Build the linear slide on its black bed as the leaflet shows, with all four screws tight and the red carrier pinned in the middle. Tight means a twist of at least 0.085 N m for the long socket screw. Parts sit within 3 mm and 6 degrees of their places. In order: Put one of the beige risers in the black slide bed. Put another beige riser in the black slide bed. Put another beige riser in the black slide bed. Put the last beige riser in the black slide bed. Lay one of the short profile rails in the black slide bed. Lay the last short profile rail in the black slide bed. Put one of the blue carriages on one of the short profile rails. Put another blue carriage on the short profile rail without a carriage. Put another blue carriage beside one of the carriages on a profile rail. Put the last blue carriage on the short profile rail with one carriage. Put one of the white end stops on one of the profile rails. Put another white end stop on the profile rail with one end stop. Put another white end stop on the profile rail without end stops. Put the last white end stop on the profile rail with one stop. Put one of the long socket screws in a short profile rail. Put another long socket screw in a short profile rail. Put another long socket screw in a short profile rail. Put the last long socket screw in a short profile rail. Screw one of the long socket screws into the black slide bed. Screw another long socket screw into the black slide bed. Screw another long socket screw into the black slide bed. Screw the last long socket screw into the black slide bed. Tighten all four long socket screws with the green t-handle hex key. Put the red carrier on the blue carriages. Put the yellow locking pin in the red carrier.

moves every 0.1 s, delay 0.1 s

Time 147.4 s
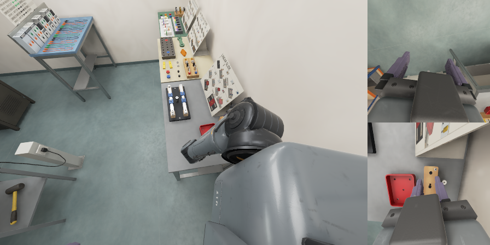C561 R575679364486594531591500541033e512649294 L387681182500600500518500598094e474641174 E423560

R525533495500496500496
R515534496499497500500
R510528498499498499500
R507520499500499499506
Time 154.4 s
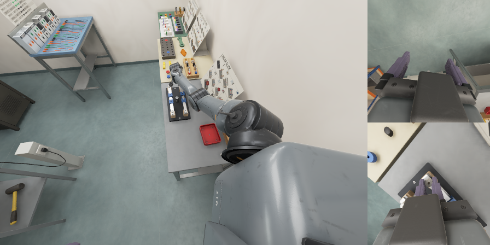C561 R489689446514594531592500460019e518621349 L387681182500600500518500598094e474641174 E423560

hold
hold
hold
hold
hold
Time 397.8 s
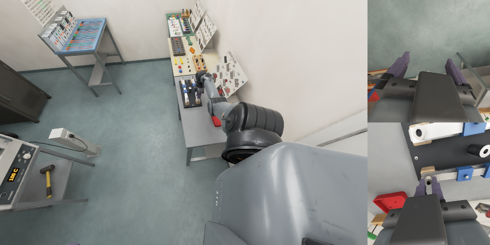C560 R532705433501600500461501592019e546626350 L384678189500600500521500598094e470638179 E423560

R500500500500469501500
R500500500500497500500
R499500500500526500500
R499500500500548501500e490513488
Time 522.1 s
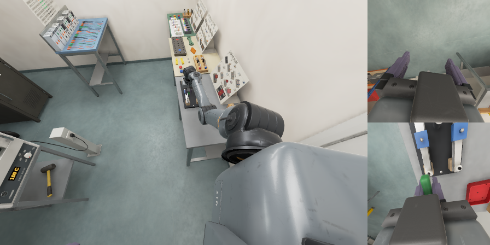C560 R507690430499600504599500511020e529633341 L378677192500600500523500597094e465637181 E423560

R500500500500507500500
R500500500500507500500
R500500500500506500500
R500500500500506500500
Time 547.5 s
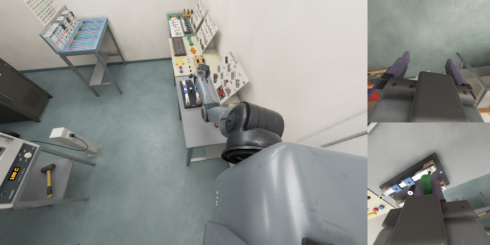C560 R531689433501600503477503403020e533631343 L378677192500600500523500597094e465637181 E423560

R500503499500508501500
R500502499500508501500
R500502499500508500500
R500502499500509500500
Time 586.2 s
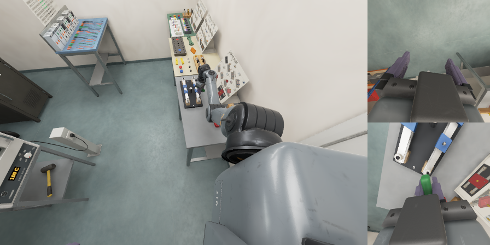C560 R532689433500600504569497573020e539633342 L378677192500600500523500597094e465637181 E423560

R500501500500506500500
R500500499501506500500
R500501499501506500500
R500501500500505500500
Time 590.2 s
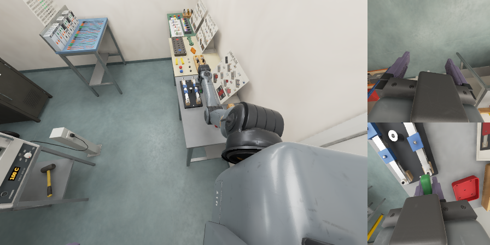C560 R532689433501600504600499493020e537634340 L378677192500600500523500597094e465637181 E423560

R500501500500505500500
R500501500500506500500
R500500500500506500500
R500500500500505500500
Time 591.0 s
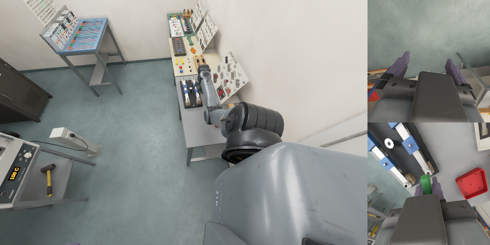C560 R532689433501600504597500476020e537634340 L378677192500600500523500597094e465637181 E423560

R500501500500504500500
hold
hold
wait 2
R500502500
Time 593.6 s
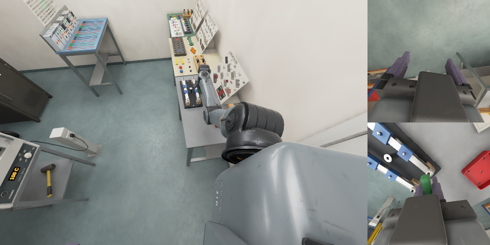C560 R532689433502600504583501444020e536634341 L378677192500600500523500597094e465637181 E423560

R500503498500518501500
R500502498500518501500
R500503498500518501500
R500503499500518501500
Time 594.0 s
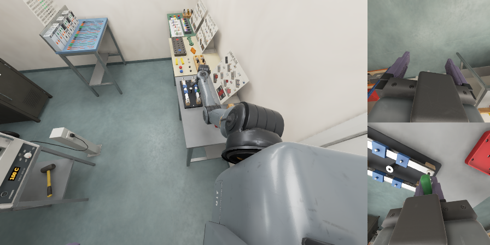C560 R532689433502600504565502424020e535633341 L378677192500600500523500597094e465637181 E423560

R500503500499518501500
R500503499499518501500
R499503499500518500500
R499503498500518500500
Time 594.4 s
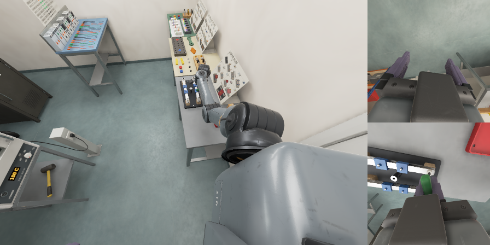C560 R532689433502600503542502409020e534632343 L378677192500600500523500597094e465637181 E423560

R500503498500518501500
R500503499500518501500
R500503499500518501500
R500503498500518501500
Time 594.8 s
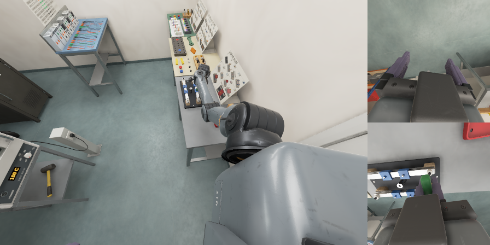C560 R532689433502600503519503402020e533631343 L378677192500600500523500597094e465637181 E423560

R500503498500518501500
R499503498500517500500
R499503499499517500500
R500503499499518501500
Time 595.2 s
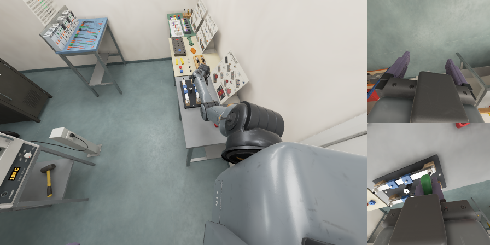C560 R532689433502600503489503401020e532630345 L378677192500600500523500597094e465637181 E423560

R500503499500518501500
R500503499500518501500
R500503498500518500500
R500503498500518500500
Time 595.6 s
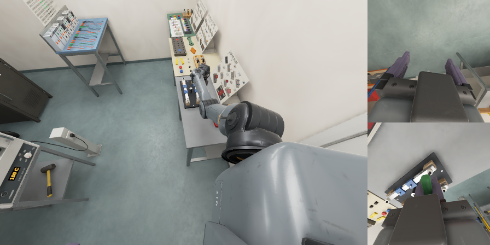C560 R532689433501600503466503406020e531628346 L378677192500600500523500597094e465637181 E423560

R500502498500518501500
R500503498500518501500
R500503499500518501500
R500503500499518500500
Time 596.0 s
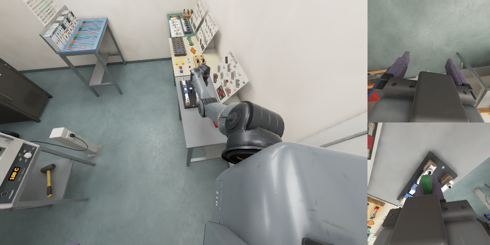C560 R532689433501600503442503419020e529627348 L378677192500600500523500597094e465637181 E423560

R500503499499518500500
R501503498500518501500
R501503498500518501500
R500503498500518500500
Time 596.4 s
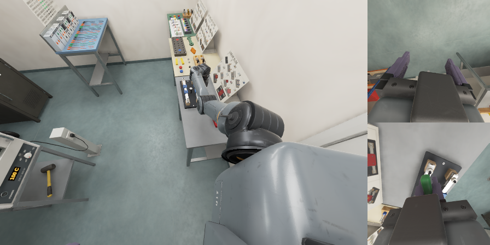C560 R532689433500600503420502441020e526623351 L378677192500600500523500597094e465637181 E423560

R500503498500518500500
R500503498500518501500
R500503498500518501500
R499503498500518500500
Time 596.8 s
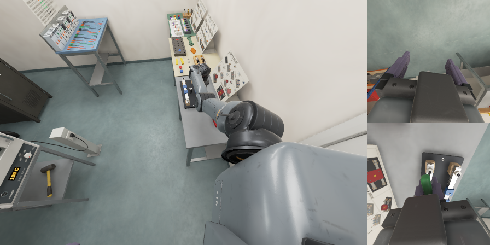C560 R532689433500600503408501461020e525622352 L378677192500600500523500597094e465637181 E423560

R499503499499518500500
R500503499499518501500
R500503498500518501500
R501502498500518501500
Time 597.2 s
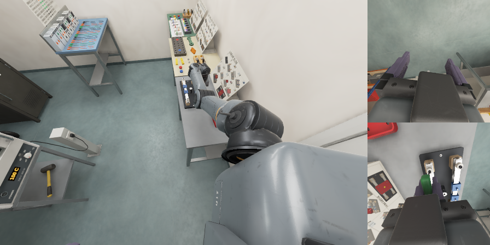C560 R532689433500600503400500491020e522618354 L378677192500600500523500597094e465637181 E423560

R500503498500518501500
R500502498500516500500
R499500499
R500499500499500500500
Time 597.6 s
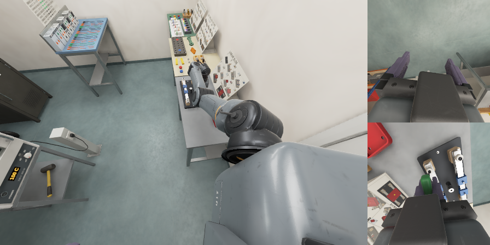C560 R532689433500600503401500512020e521617355 L378677192500600500523500597094e465637181 E423560

R501499500500496500500
R501499500500496500500
hold
R500500501500499500500
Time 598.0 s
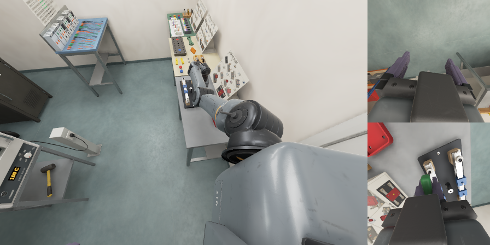C560 R532689433500600502400500507020e521616355 L378677192500600500523500597094e465637181 E423560

hold
hold
hold
R500496500500498500500
R499492500500494500500e504504498
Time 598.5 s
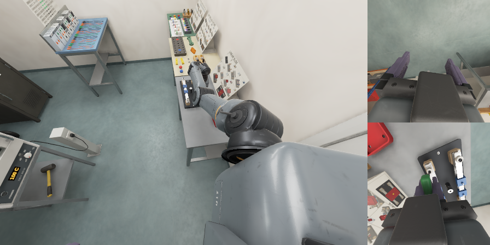C560 R532689433500600502400500506020e522616355 L378677192500600500523500597094e465637181 E423560

R500493500499484500500e509508496
R499497499498473499500e510508496
R499498499498464499500
R499497500498458500500
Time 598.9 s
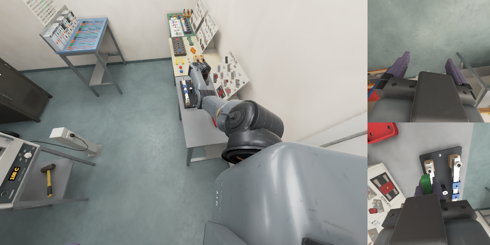C560 R532686433501600501403501475020e526620353 L378677192500600500523500597094e465637181 E423560

R499497500498456499500
R499497500498455499500
R500498500499455500500
R501499500500456500500
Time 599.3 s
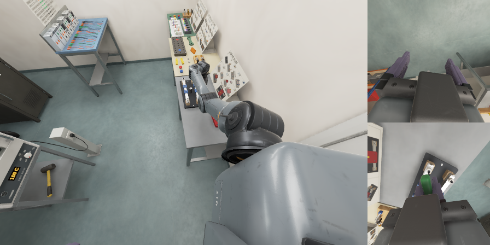C560 R531685433503600498441500419020e530624351 L378677192500600500523500597094e465637181 E423560

R500500500500456500500
R500499501500456500500
R500498501500455501500
R501499500500455501500
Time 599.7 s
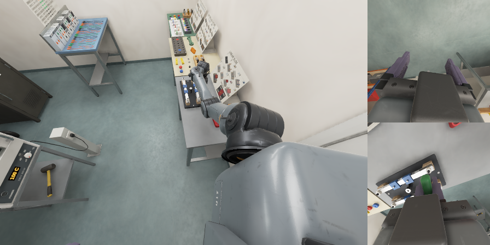C560 R532684433503600500506500400020e534629346 L378677192500600500523500597094e465637181 E423560

R500500500500456500500
R499500501500456500500
R499500501500457500500
R500500500500460500500
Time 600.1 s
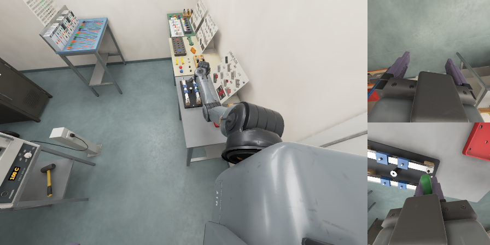C560 R531684433502600502568500427020e535632343 L378677192500600500523500597094e465637181 E423560

R500500500500465500500
R499500501500472500500
R500499501500481501500
R500499500500488501500
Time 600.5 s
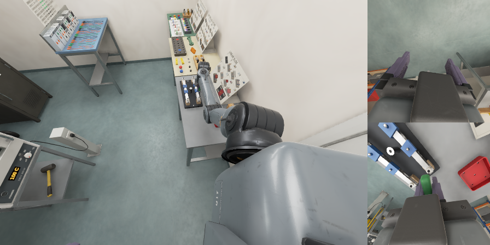C560 R531684433501600503595500468020e536633342 L378677192500600500523500597094e465637181 E423560

R500500500500494500500
hold
hold
hold
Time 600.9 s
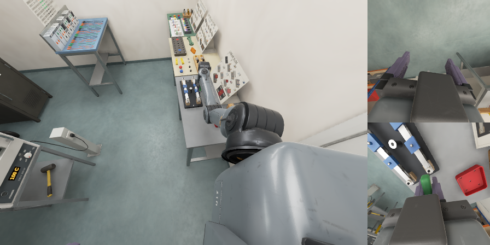C560 R531684433501600503597500476020e536633342 L378677192500600500523500597094e465637181 E423560

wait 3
R500504500
R500508500
R500508499
R500506500
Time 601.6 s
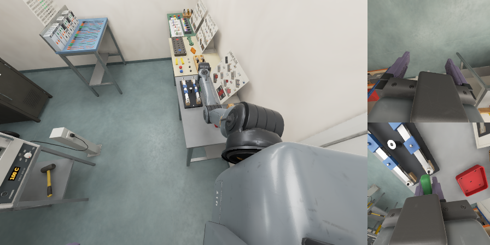C560 R531686433501600503597500475020e536633342 L378677192500600500523500597094e465637181 E423560

R500505500
R500503500
hold
hold
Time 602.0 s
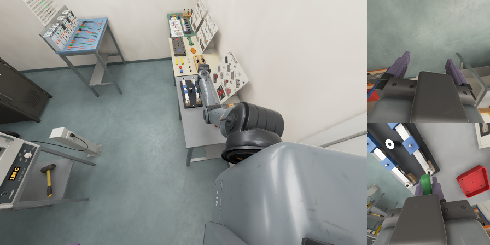C560 R531688433501600503597500475020e536633341 L378677192500600500523500597094e465637181 E423560

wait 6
R500500501
R500501501
hold
R500501500
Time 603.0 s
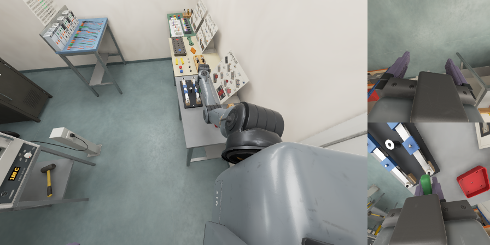C560 R531689433501600503597500475020e536633342 L378677192500600500523500597094e465637181 E423560

R500502500
hold
R500501500
R500501500
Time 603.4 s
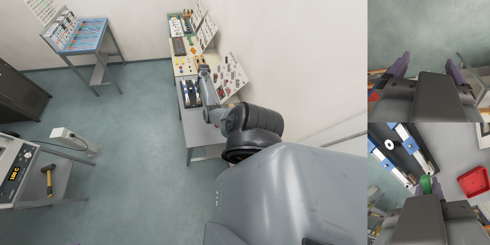C560 R531689433501600503597500475020e535633342 L378677192500600500523500597094e465637181 E423560

R500501500
R501501500
hold
hold
R501501500500502500505
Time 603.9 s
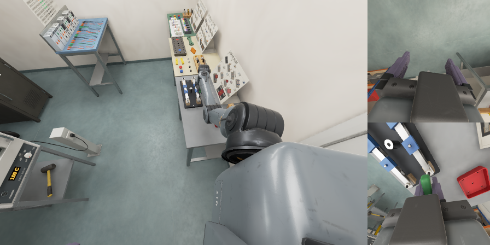C560 R532690433500600503597500476020e535633342 L378677192500600500523500597094e465637181 E423560

R501501500500504500500
R500501500500505499500
R500500500500505499500
R500500500501505500500
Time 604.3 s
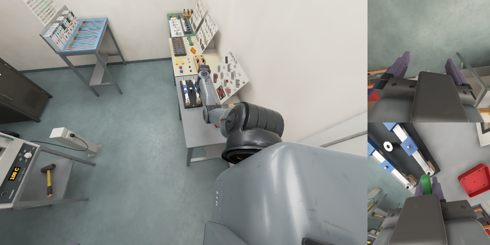C560 R532690433501600502596500471020e535633342 L378677192500600500523500597094e465637181 E423560

R500500500501505500500
R500500500500505500500
R500500500500506500500
R500500500500506500500
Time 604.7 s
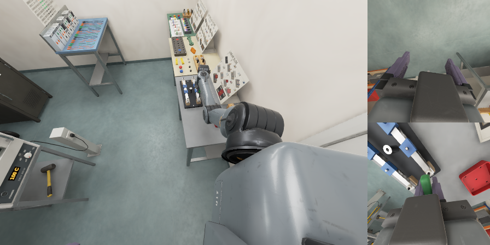C560 R531690433501600503594500465020e535633342 L378677192500600500523500597094e465637181 E423560

R500500500500506500500
R500500500500506500500
R500500500500506500500
R500500500500506500500
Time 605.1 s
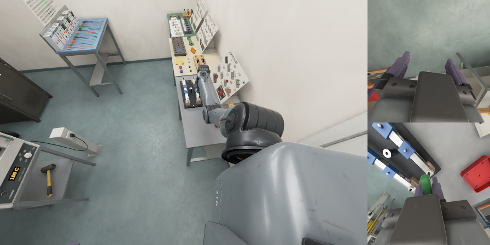C560 R531690433501600503590500456020e535633342 L378677192500600500523500597094e465637181 E423560

R500500500500506500500
R500500500500506500500
R500500500500505500500
R500500500500504500500
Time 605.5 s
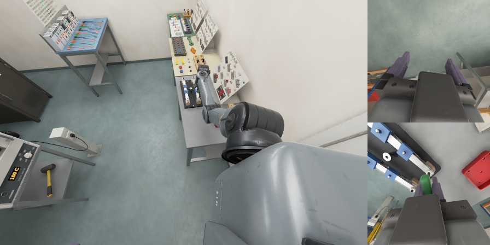C560 R531690433502600503586500449020e535633342 L378677192500600500523500597094e465637181 E423560

hold
hold
R500500500500503500500
R500500500500505500500
